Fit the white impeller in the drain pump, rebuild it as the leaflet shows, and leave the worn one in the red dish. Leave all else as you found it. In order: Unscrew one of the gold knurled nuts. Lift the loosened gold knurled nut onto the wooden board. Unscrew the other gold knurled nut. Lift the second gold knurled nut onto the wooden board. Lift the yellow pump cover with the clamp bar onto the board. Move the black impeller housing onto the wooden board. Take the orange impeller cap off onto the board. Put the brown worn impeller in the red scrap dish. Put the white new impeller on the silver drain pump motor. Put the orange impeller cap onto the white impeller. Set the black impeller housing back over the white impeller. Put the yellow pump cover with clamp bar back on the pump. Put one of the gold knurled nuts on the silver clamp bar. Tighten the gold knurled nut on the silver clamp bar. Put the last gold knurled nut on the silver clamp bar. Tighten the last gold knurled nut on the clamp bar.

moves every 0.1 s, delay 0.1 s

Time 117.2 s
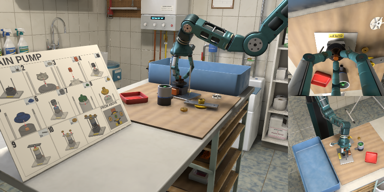C517 R544563554500600500531500405027t500478652i519511652m481511652e610522516

Rt500502500i498499500m502499500
Rt500504500i496498500m504498500
hold
Rt500504500i496498500m504498500
Rt500504500i496498500m504498500
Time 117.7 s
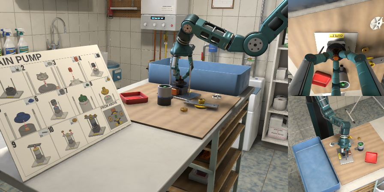C517 R544563554500600500531500405019t500482652i516509652m485509652e610522516

Rt500504500i496498500m504498500
Rt500504500i496497500m504497500
Rt500504501i496497500m501500500
Rt500501500i498499499m502499499
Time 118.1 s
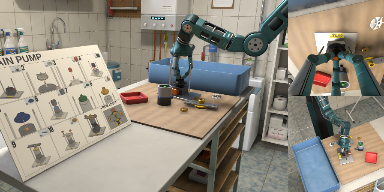C517 R544563554500600500531500405012t500486652i512507653m487507653e610522516

Rt500509495i487493492m513492492
Rt500516490i479488485m523487485
Ri479488485m523487484
Rm522487485
Ri480489486
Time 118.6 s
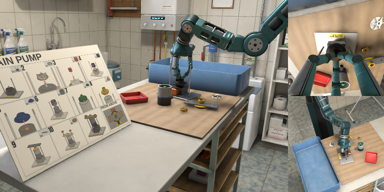C517 R544563554500600500531500405008t500489651i511506652m488507652e610522516

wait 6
R500497499
R500496499
R500495500t500515491i478489485m523487484
R500495500t500517490i476487483m526485481
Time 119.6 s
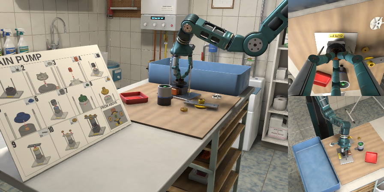C517 R544562554500600500531500405008t500489651i510506652m488507652e610522516

Rt500519488i473486480m529484478
R500499499t500513492i479489486m523487484
R500499500t500512493i480490487m523487485
Ri479490487m523487485
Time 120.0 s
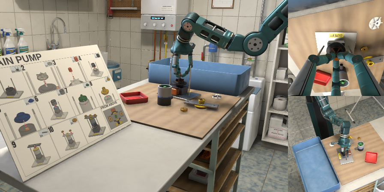C517 R544561554499600500531500405007t500490650i510506652m488507652e609521516

R500498501i479490486
Ri479490486m523487484
R500497500i479490486m523487484
R500497500i479490486m523487484
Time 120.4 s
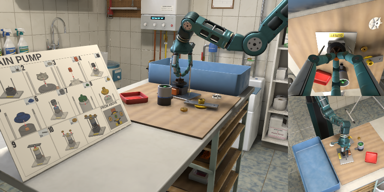C517 R544560554500600500531500405007t500490650i510506652m488507652e609521516

R500495500i479490486m523487484
R500495500i479490486m523487484
R500494500i479491486m523488484
R500494500i479491486m523488484
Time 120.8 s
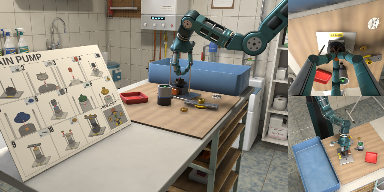C517 R543558554500600500531500405007t500490650i510506652m488507652e609521517

Ri479491487m524488484
Ri479491487m524488484
Ri479491487m524488484
Ri479491487m524488484
Ri478491487m524488484
Ri478491487m524488484
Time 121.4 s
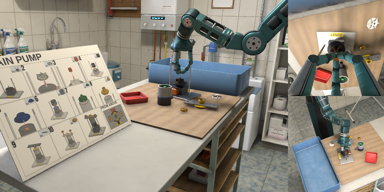C517 R543557554500600500531500405007t500490651i510506652m488507652e608521517

Rt500512494i478491487m524488484
R501501500i478491486m524488484
Ri478492486m524488484
Ri478492486m524488484
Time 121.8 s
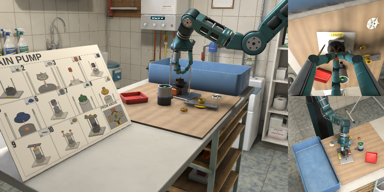C517 R544557554500600500531500405008t500489651i511506652m488507652e608521517

Ri478492486m524488484
Ri478492486m524488483
R500492500i478492486m524488483
R500479500i478492487m524488484
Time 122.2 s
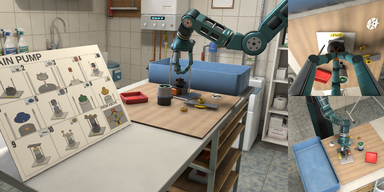C517 R544557554500600500531500405007t500489651i510506652m488507652e608521517

R496468492500498500500i478492486m524488484
R489466477500494500500i478492486m524488484
R483473463500489500500t499512493i478492486m524488484
R479485452500486499500t499512493i478493486m524488484
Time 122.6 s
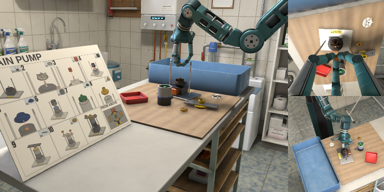C517 R542546550499600500535500406007t500489651i510506652m488507652e605518516

R477496448500486499500t499512493i478493486m524489484
R476505448500486500500i478493487m524488484
R476514450500485500500t499512494i477493487m524488484
R478522452499486500500i477493487m524488484
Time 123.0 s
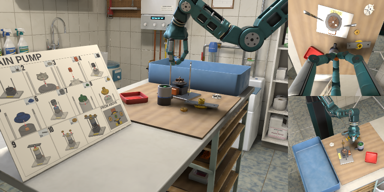C517 R533543529500600500553500415007t500489651i511506652m488507652e600516507

R480529455499487500500t499513493i476492485m526488482
R482536460499489501500t499515491i473490482m528486479
R485544467500491501500t499517489i471489479m531485476
R489550475500493501500t499518489i470488478m532484475
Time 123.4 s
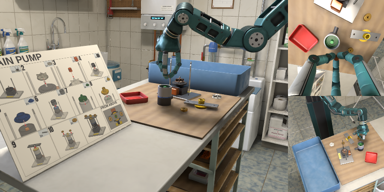C517 R524555510501600500568500427007t500490651i511506652m488507652e599516499

R493550484500495501500i470488478m532484474
R496546491499497501500t499517490i470488479m531485476
R499537497t499517490i470488479m531485476
R500525500t499517490i470489479m531485476
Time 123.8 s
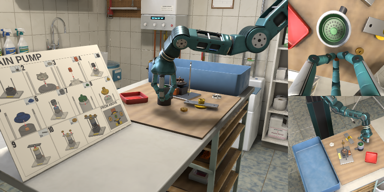C517 R521575502501600500574500433007t500490650i510506651m488507652e599516495

R500514501t500509496i484494491m517492490
Rt500500499i499500500m501500500
R500501501t500499500i501500500m499500500
Rt500499500i501501500m499500500
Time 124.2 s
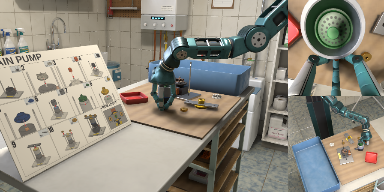C517 R521582502500600500574500433009t500489651i511506652m487507653e599515495

Rt500499499i501501499m499501499
Rt500498499i502501499m498501499
Rt500492501i506503500m495503500
Rt500492502m495503500
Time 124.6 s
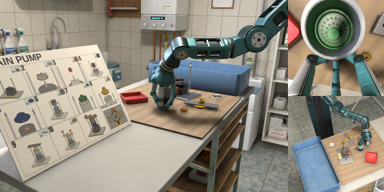C517 R520582502500600500574500433013t500487650i513508652m485508652e599515495

Rm497502500
Rt500497501
hold
hold
R500487500t500494500i505503500m495503500
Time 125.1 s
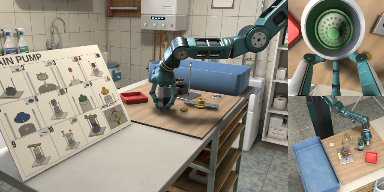C517 R521582502500600500574500433026t500479652i518511652m481511652e599515495

R501473500t500490500i509505500m492505500
R502459503500501500500
R504452507500502500500
R507450517500505500500
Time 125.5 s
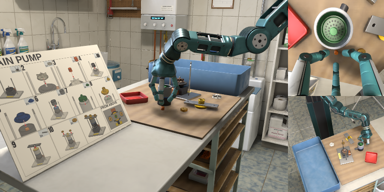C517 R521573502500600500574500432042t500470652i525515652m475514652e600516496

R512455527500508499500
R516462535500510499500
R518468541500511499500
R520473545500512499500
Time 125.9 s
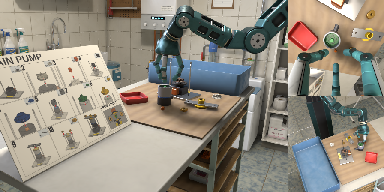C517 R525554512499600500566500425046t500469652i527516652m473515652e600517500

R521476546500513499500
R521480547500514499500
R521483548500514500500
R522486549500514500500
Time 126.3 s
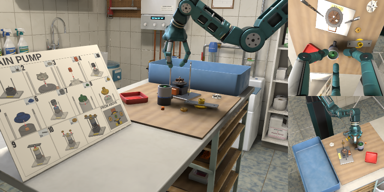C517 R534543531500600499551500414046t500469652i527516652m473515652e601517508

R521488547501513499500
R517491538501511499500
R513494527500508500500
R507498514500504500500
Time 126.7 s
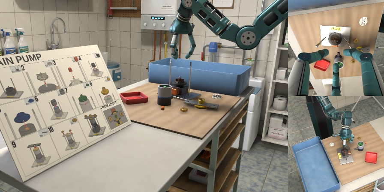C517 R542538550500600500535500406046t500469652i527516652m473515652e602516517

hold
hold
hold
hold
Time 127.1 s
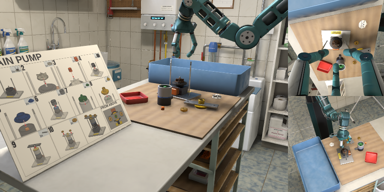C517 R544538554500600500531500405046t500469652i527516652m473515652e602515519

R500500501
hold
hold
hold
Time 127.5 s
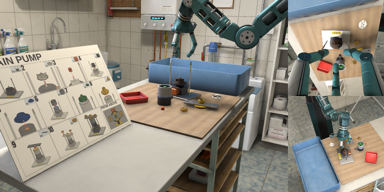C517 R544538554500600500531500405046t500469652i527516652m473515652e602515519

R500512500t500498500i502501500m498501500
R500525500500501500500
R501537500
R500542500
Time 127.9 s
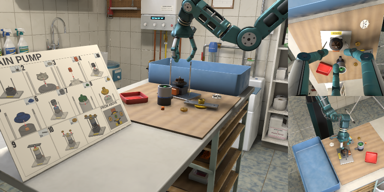C517 R544544554500600500531500405049t500467652i529517652m472516652e604517518

R500545500
R500541500
R500530499
R501519499
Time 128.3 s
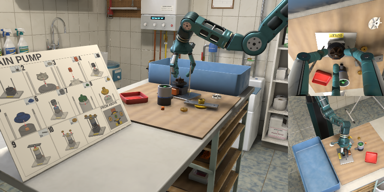C517 R544562554500600499530499405050t500467652i529517652m471517652e609521517

R500509500
hold
hold
Rt500503500i498499500m502499500
Rt500505500i496498500m504498500
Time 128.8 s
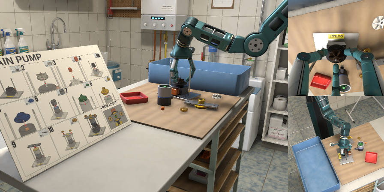C517 R544566554500600500530500405050t500467652i529517652m471517652e610522516

Rt500505500
Rt500505500i496498500m504498500
Rt500505500i496498500m504498500
Rt500505500i496498500m504498500
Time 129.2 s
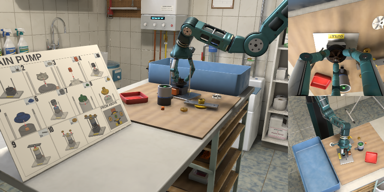C517 R544566554500600500530500405040t500473652i525515652m475514652e610522516

Rt500505500i496498500m504498500
Rt500505500i496498500m504498500
Rt500505500i496498500m504498500
Rt500505500i496498500m504498500
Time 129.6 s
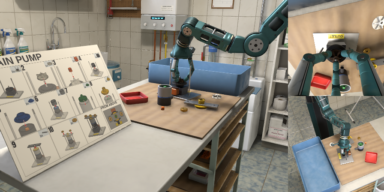C517 R544566554500600500530500405029t500479652i521512652m480512652e610522516

Rt500505500i501500500m500500499
Rt500502499i497498499m504498499
Rt500506497i492495496m509495496
Rt500509494i486492493m515492493
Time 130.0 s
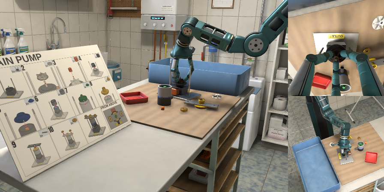C517 R544565554500600500530500405026t500482653i520512653m480512653e610522516

Rt500510495i485492493m516491492
hold
hold
R500491500
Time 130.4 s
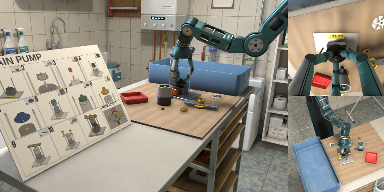C517 R544565554500600500530500405026t500482652i520511653m480512653e610522516

R500481500
R500472500
R498466499500499500500
R492459496500497501500
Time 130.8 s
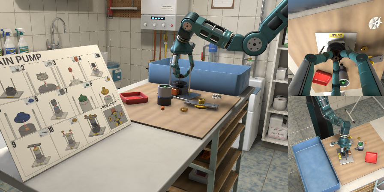C517 R544559554500600500530500405026t500482652i520511653m480512653e609521516

R486455493500495501500
R477458489501492502500
R469464486501489503500
R461474482501487504500
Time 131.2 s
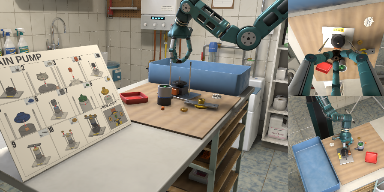C517 R538541551497600500537501407026t500482652i520511653m480512653e601515517

R457482480502485505500
R455490478502484505500
R454496478502484505500
R454502478503484505500
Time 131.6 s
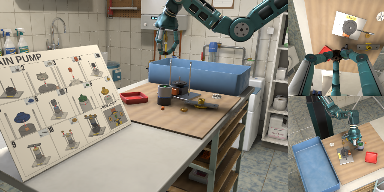C517 R521533543491600501556506417026t500482652i520511653m480512653e592507514

R453506478503484506500
R455509479503484506500
R458511480503486506500
R466510484503488505500
